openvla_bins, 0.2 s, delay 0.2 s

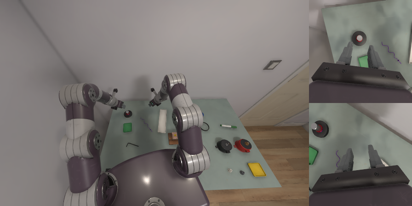R -23 4 936, -36 25 90, 71 -55 44, 42. L -273 26 851, 12 25 96, 96 23 -18, 42. Base. Camera 865, 0 -63 -78

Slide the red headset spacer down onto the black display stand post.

done
